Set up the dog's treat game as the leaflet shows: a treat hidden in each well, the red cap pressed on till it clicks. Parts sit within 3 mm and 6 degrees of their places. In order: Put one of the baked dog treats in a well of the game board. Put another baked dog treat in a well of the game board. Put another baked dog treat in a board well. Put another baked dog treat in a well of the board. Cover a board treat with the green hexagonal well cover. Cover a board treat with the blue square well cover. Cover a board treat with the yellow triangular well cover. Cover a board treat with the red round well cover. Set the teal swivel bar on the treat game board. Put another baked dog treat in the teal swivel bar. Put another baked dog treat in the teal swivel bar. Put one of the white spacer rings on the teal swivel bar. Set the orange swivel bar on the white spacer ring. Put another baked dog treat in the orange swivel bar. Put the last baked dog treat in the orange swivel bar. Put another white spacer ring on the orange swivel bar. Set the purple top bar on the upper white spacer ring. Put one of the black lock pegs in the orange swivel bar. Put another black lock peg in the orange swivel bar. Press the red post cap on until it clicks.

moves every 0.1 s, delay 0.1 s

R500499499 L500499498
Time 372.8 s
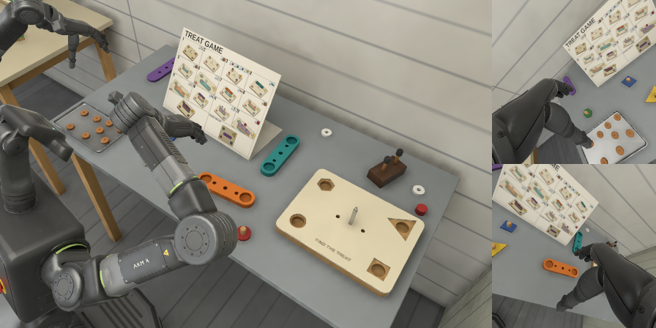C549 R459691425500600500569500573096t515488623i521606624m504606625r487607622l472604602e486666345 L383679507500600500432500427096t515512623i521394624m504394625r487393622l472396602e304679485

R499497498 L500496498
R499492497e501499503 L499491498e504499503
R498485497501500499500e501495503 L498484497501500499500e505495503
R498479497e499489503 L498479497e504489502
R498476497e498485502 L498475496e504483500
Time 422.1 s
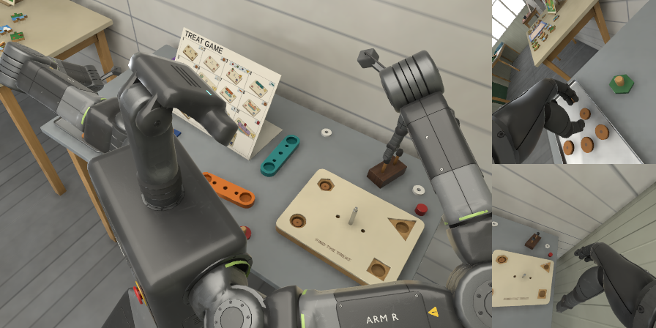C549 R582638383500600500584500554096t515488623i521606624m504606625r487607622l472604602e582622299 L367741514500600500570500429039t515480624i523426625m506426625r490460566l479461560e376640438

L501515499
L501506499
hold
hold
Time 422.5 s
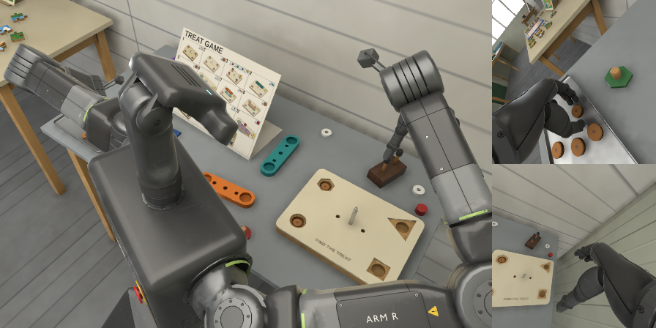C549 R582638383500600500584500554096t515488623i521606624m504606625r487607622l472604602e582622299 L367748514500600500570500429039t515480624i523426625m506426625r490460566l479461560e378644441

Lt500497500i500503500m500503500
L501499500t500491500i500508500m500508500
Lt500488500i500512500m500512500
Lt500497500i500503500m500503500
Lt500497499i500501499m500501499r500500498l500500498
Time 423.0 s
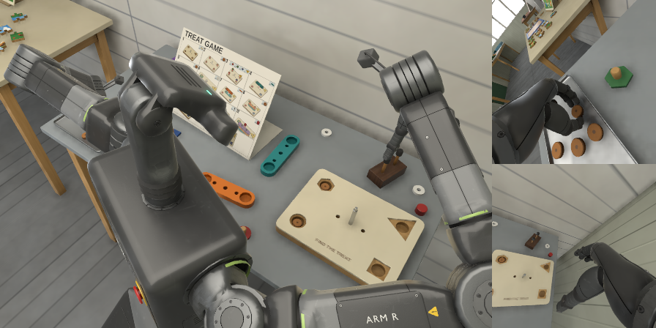C549 R582638383500600500584500554096t515488623i521606624m504606625r487607622l472604602e582622299 L367748514500600500570500429025t515473624i524433625m506433625r490460566l479461560e378644441

Lt500497499r500500497
Lt500494499i500503500m500503500r500500497l501500497
Lt500496499i500503500m500503500r500500497
Lr500499498l500500498
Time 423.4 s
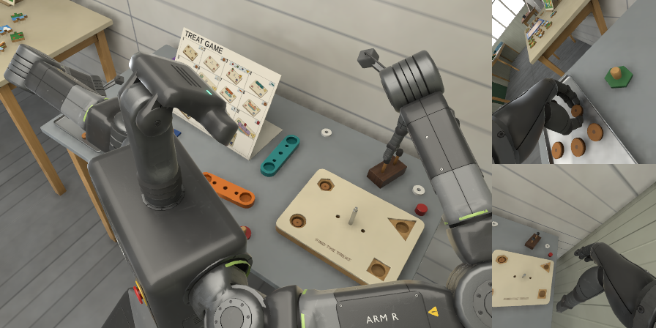C549 R582638383500600500584500554096t515488623i521606624m504606625r487607622l472604602e582622299 L367748514500600500570500429023t515472624i524434625m506433625r490460564l479461558e378644441

Lr500499498l500499498
hold
hold
hold
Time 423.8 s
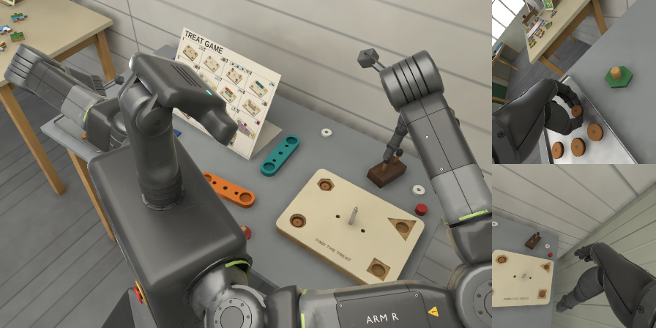C549 R582638383500600500584500554096t515488623i521606624m504606625r487607622l472604602e582622299 L367748514500600500570500429023t515472624i524435625m506434625r490459561l479460555e378644441

hold
L503499499
hold
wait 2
L501490500
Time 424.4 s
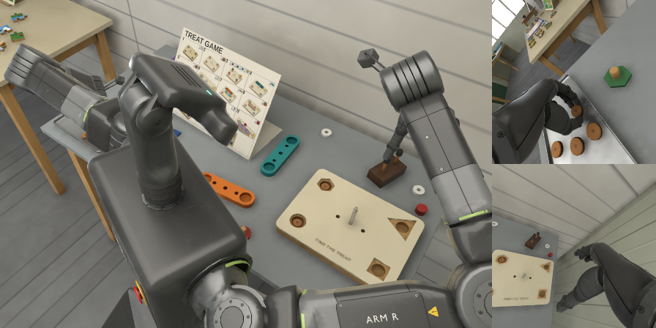C549 R582638383500600500584500554096t515488623i521606624m504606625r487607622l472604602e582622299 L368748514500600500570500429023t515472624i524435625m506434625r490459561l479460555e378644441

L502480500
L508468501500502500500
L518462504500506500500
L532464508500512500500
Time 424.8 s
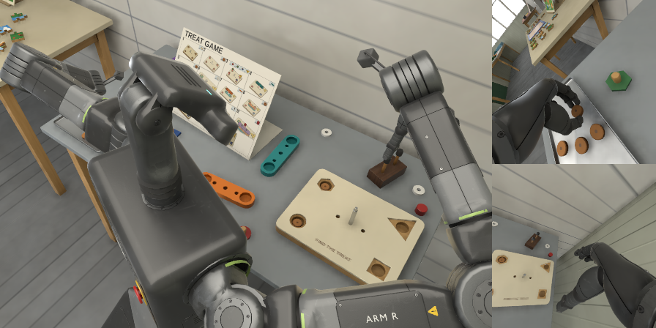C549 R582638383500600500584500554096t515488623i521606624m504606625r487607622l472604602e582622299 L369742514500600500570500428023t515472624i524435625m506434625r490459561l479460555e377641438

L544473511500517500500
L551485513500520500500
L552493514500521500500
L553497513500521499500e507506512
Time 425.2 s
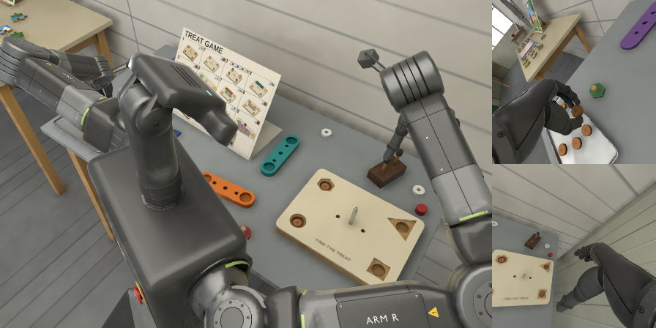C549 R582638383500600500584500554096t515488623i521606624m504606625r487607622l472604602e582622299 L384731518499600500554500416023t515472624i524435625m506434625r490459561l479460555e377636437

L552498512500520499500e507508512
L553498508500520500500
L554498504501521500500
L555499498501521500500
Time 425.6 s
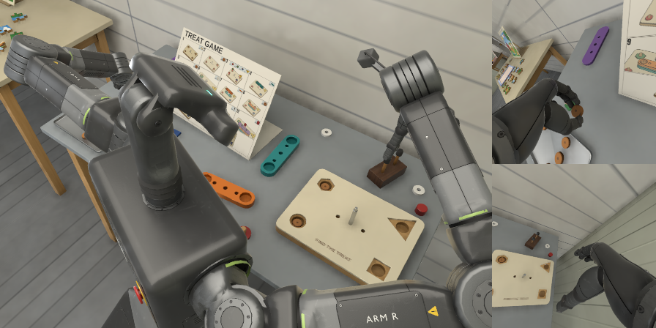C549 R582638383500600500584500554096t515488623i521606624m504606625r487607622l472604602e582622299 L404730524500600500527500404023t515472624i524435625m506434625r490459561l479460555e380638442

L556499492500520500500
L556499485500520500500
L555499479500520499500
L554499474500519499500
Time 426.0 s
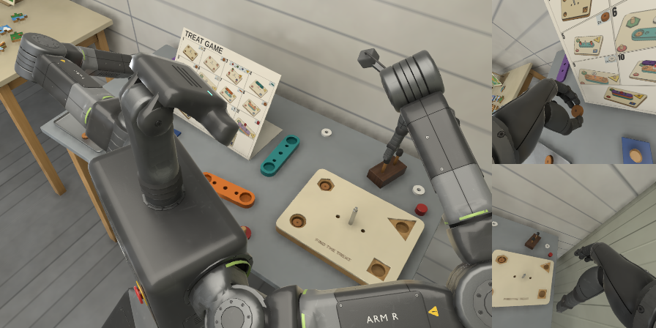C549 R582639383500600500584500554096t515488623i521606624m504606625r487607622l472604602e582622299 L427730522499600500499500400023t515472624i524435625m506434625r490459561l479460555e383640446

L552499470500517500500t501496500m500503499
L551499466500517500500
L548499464500516500500
L546499462500515500500e506509508
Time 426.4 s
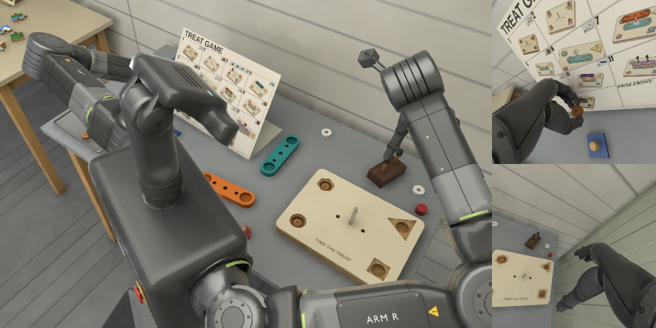C549 R582639383500600500584500554096t515488623i521606624m504606625r487607622l472604602e582622299 L448730510500600500474500404023t515472625i524435625m506434625r490459561l479460555e385641449

L545500459500514500500
L543499458500514500500
L542500457499513500500
L543499457499513500500
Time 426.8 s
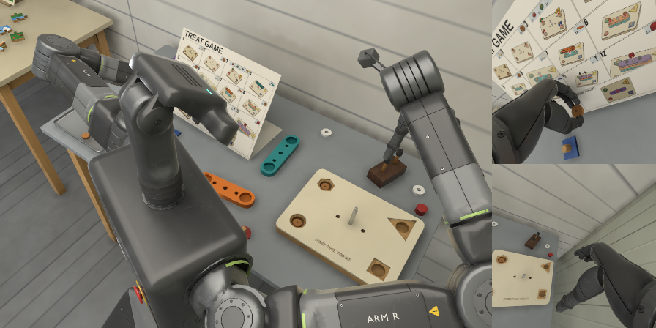C549 R582639383500600500584500554096t515488623i521606624m504606625r487607622l472604602e582622299 L466731495500600501455501411022t516472625i524435625m506434625r490459561l479460555e388644453

L543499457499513500500
L542499457500514500500
L542500457500513500500
L543500456500513499500
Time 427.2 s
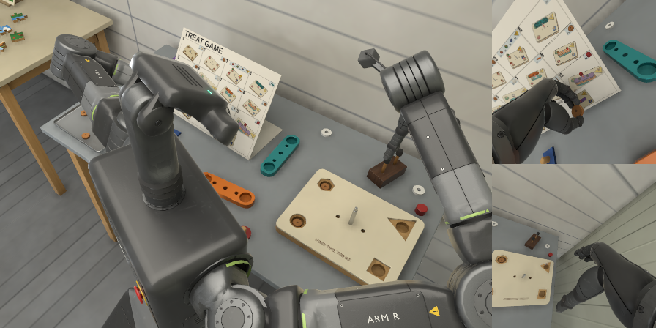C549 R582639383500600500584500554096t515488623i521606624m504606625r487607622l472604602e582622299 L483730478500600500439500420022t516472625i524435625m506434625r490459561l479460555e396649460

L543499457499513499500
L542498457500514500500
L541499457500513500500
L542499457500513500500e549520516
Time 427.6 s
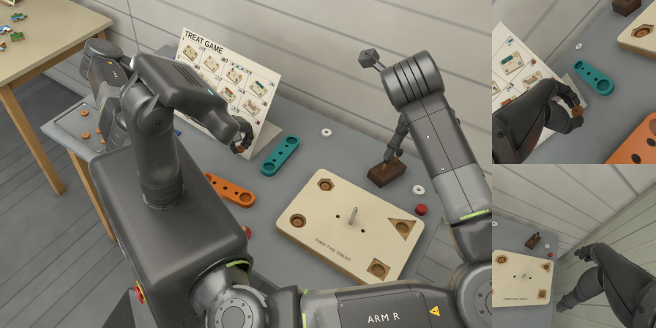C549 R583639383500600500584500554096t515488623i521606624m504606625r487607622l472604602e582622299 L500731462500600500426500433022t516472625i524435625m506434625r490459561l479460555e410657468

L542499457500513500500e553519513
L542499457500514500500e556518509
L541499457500513500500e556517505
L541499457500513500500
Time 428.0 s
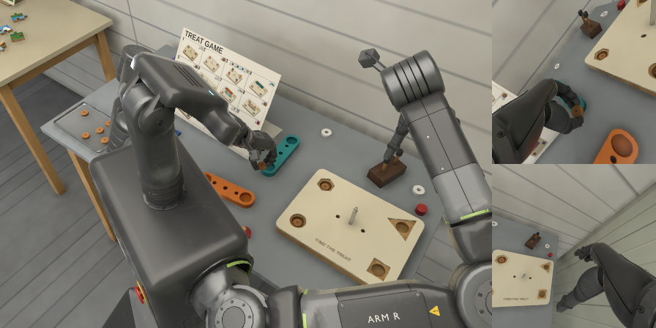C549 R583639383500600500584500554096t515488623i521606624m504606625r487607622l472604602e582622299 L517731444500600500415500448022t516472625i524435625m506434625r490459561l479460555e431665474

L542499457500513500500
L541499457500513500500
L541499457500513499500e556510489
L541498457500513499500e555506486
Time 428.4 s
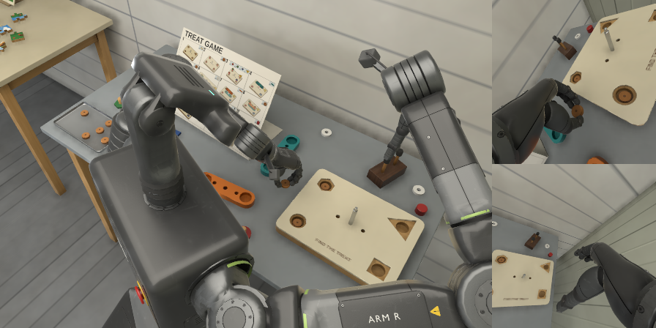C549 R583639383500600500584500554096t515488623i521606624m504606625r487607622l472604602e582622299 L534731428499600500407499464022t516472625i524435625m506434625r490459561l479460555e454672473

L541499457500513499500e553505483
L541499457500513500500t499496498m500502499
L540499457500513500500
L540498457500513499500
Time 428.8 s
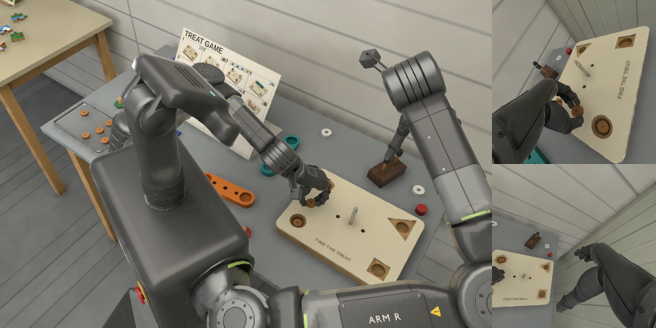C549 R583639383500600500584500554096t515488623i521606624m504606625r487607622l472604602e582622299 L552731411499600500402500482022t516472625i524435625m506435625r490459561l479460555e476674467

L541498457500514499500e544500471
L541499458500513499500e542497469
L541499458499513499500e539497467
L541500457499513499500e537499464
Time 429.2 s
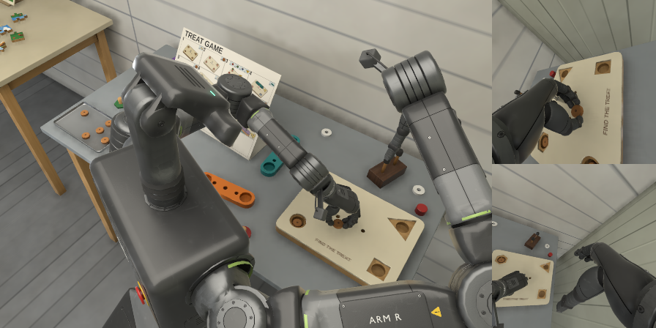C549 R583639383500600500584500554096t515488623i521606624m504606625r487607622l472604602e581622299 L569731394500600501400500500023t515472624i524435625m506434625r490459561l479460555e494674456

L540500459500513499500
L539503460500513499500
L535507464500511499500
L524512475500508499500
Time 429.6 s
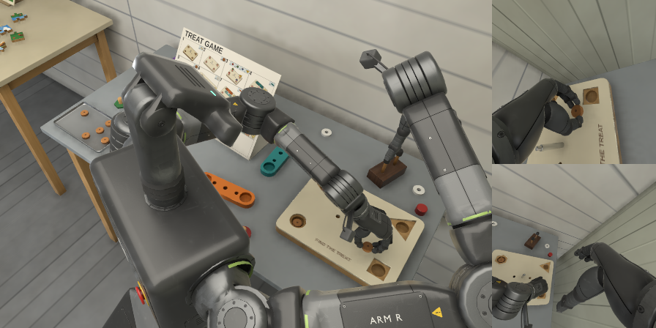C549 R583639383500600500584500554096t515488623i521606624m504606625r487607622l472604602e582622299 L586732377500600500402499519023t515472624i524435625m506434625r490459561l479460555e509674440

L513514486500505499500
L504510496
L500504500
hold
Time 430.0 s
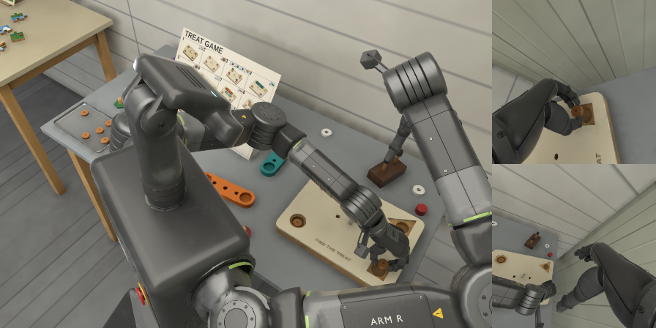C549 R583639383500600500584500554096t515488623i521606624m504606625r487607622l472604602e582622299 L593737369500600501404500527023t515472624i524435625m506434625r490459561l479460555e514676431

hold
hold
hold
hold
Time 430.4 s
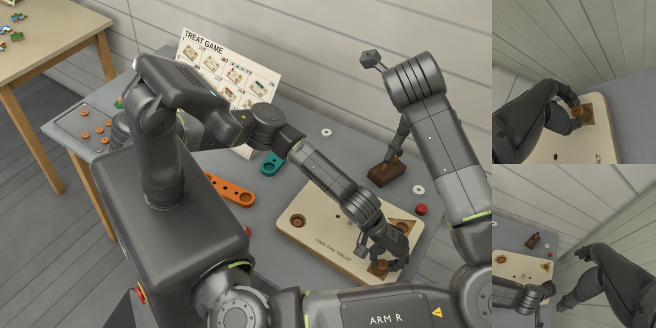C549 R583639383500600500584500554096t515488623i521606624m504606625r487607622l472604602e582622299 L593737370500600500404500527023t515472624i524435625m506434625r490459561l479460555e513677431

L497499501
hold
hold
Lt501496500
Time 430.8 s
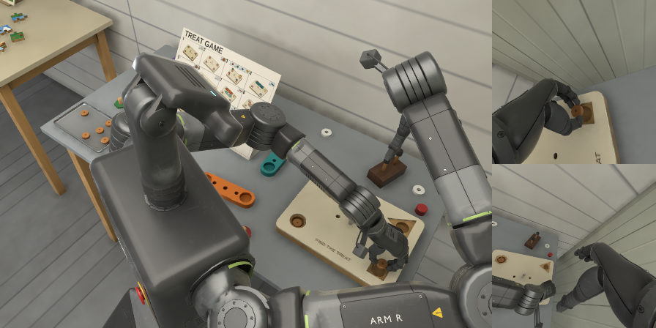C549 R583639383500600500584500554096t515488623i521606624m504606625r487607622l472604602e582622299 L593737370500600500404500526023t515472624i524435625m506434625r490459561l479460555e513677432

hold
hold
L497503499
L495508499
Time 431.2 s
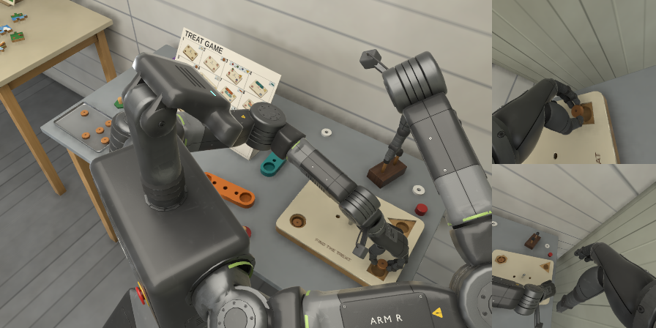C549 R583639383500600500584500554096t515488623i521606624m504606625r487607622l472604602e582622299 L593737370500600500404500526023t516472624i524435625m506434625r490459561l479460555e513677432

L495511499
L497509500e500503499
L499505500
hold
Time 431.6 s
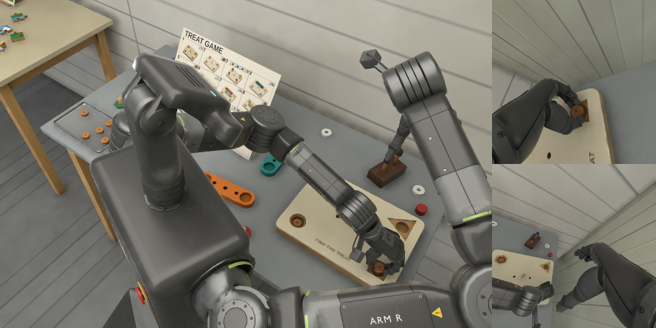C549 R583639383500600500584500554096t515488623i521606624m504606625r487607622l472604602e582622299 L592741370500600500404500527023t516472624i524435625m506434625r490459561l479460555e513679431

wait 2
Lt500498500i500501500m500501500
Lt500499500i500501500m500501500
Lt500501500i500499500m500499500
Lt500502500i500498500m500498500
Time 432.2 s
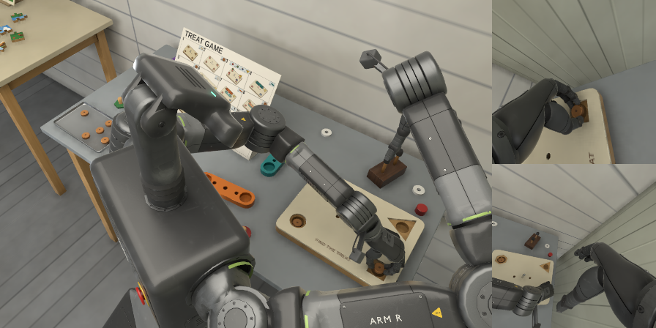C549 R583639383500600500584500554096t515488623i521606624m504606625r487607622l472604602e582622299 L592741369500600500404500527023t516473625i524435625m506434625r490459561l479460555e513679431

Lt500502500i500497500m500497500
Lt500503500i500497500m500497500
Lt500508500i500492500m500492500r500500502l500500502
Lt500508500i500492500r500501503l500501503
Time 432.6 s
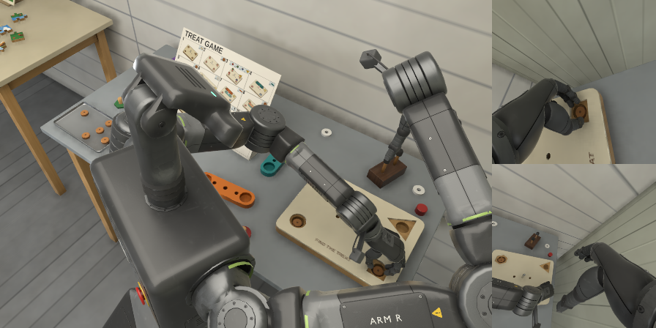C549 R583639383500600500584500554096t515488623i521606624m504606625r487607622l472604602e582622299 L592741369500600500404500527028t515475625i524432625m506431625r490459561l479460555e513679431

Lm500494500
Lr500500502l500501502
Lr500500502
Ll500500501
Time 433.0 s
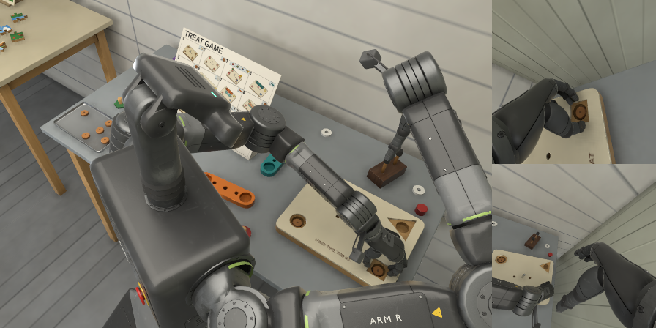C549 R583639383500600500584500554096t515488623i521606624m504606625r487607622l472604602e582622299 L592741370500600500404500526044t515483625i524424625m507424625r490460565l478461559e513679431

hold
Lr500500501
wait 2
L499486502500499500500t500502500i500498500m500498500
L502474505500498500500t500497500i500502500m500502500
L510465516500494500500t500493499i499503500m500503500r500500499l501500500
L519466528500490500500t500497500i500502500m500502500r499500500
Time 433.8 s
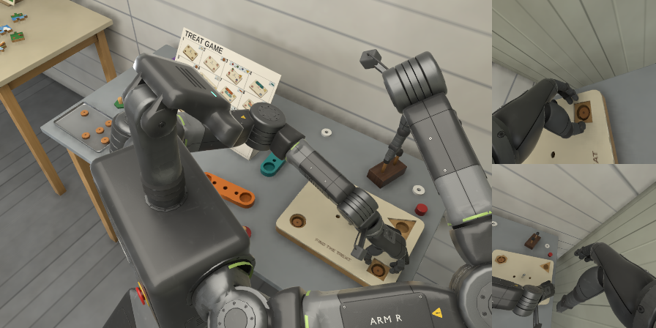C549 R583639383500600500584500554096t515488623i521606624m504606625r487607622l472604602e582622299 L592737370500600500403500525045t515483625i524423625m507423625r490460566l478461559e513676432

L528475540500485500500t500493499i499504500m500503500e503483503
L532485546500483500500t500502500i500501500m500501500e505487498
L534494549500482500500e506493493
L533497549500482500500i500499500e505497490
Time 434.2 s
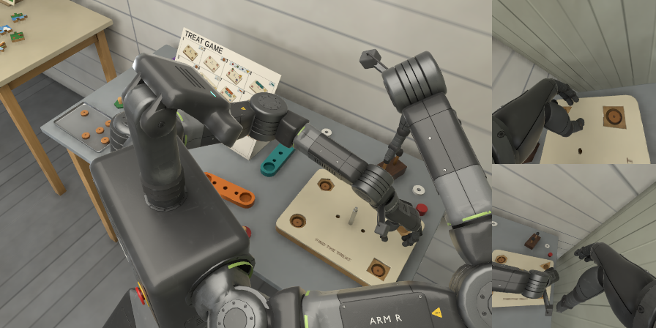C549 R583639383500600500584500554096t515488623i521606624m504606625r487607622l472604602e582622299 L602727385500600500400500507035t515477624i523428625m506427625r490460566l479461559e514670434

L527498550500481499500r501500500e506497491
L519498551500480499500
L506498551500479499500
L492499550500479500500
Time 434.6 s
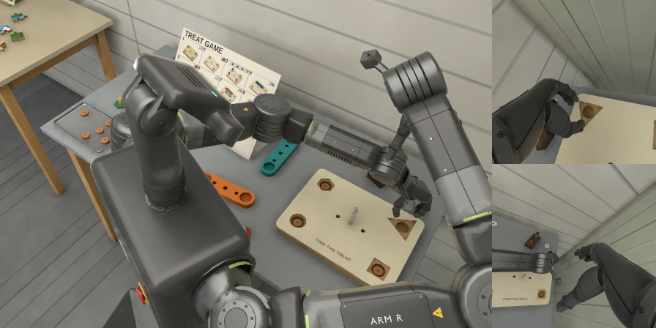C549 R583639383500600500584500554096t515488623i521606624m504606625r487607622l472604602e581622299 L613727405500600500402499481039t515480624i523427625m506427625r490460566l479461559e516669431

L476499548501480500500
L464499545501480500500e476498538
L455499539501482500500e471497541
L450499535500483500500e466498541
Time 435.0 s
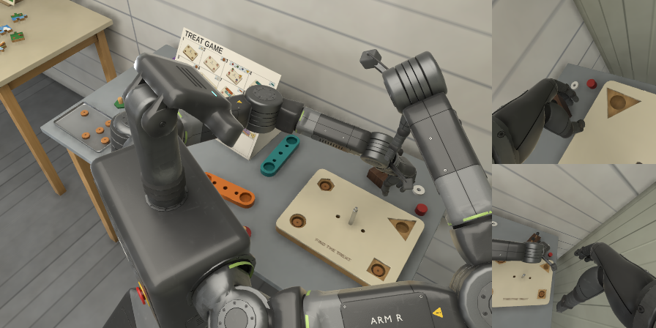C549 R583639383500600500584500554096t515488623i521606624m504606625r487607622l472604602e582622299 L606727424500600500411500455039t515480624i523427625m506427625r491460566l479461559e510669441

L446499529500485500500e464500538
L444500525500487501500e463501534
L443500523500488501500e462500531
L442500522500488501500
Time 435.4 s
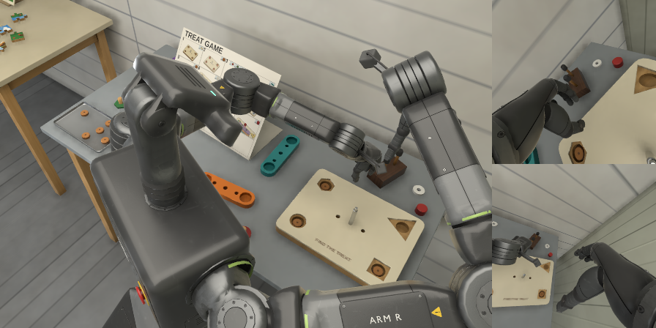C549 R583639383500600500584500554096t515488623i521606624m504606625r487607622l472604602e581622299 L586726436501600500423501436039t515480624i523427625m506427625r491460566l479461559e496668457

L443499521500489501500
L443499520500489501500
L442500520499489501500
L443500520499489501500e456496518
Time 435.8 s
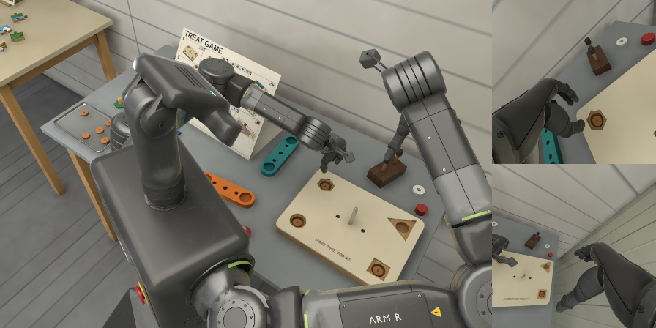C549 R583639383500600500584500554096t515488623i521606624m504606625r487607622l472604602e582622299 L563726445501600501434501424039t515480624i523427625m506427625r491460566l479461559e478668467

L443499521500489501500e455494515
L442499521500488501500e453494513
L442500520500488501500e451495510
L443500520500489501500e450494507
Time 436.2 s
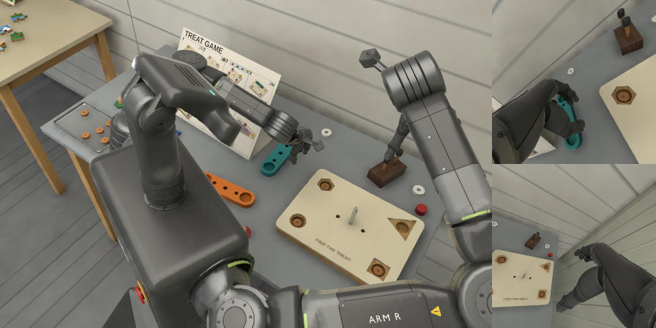C549 R583639383500600500584500554096t515488623i521606624m504606625r487607622l472604602e582622299 L540726453501600500447501415039t515480624i523427625m506427625r491460566l479461559e459667473

L444499520500489501500e449492504
L443500521500488501500e447491501
L443500520500488501500e445489498
L443499521500488501500
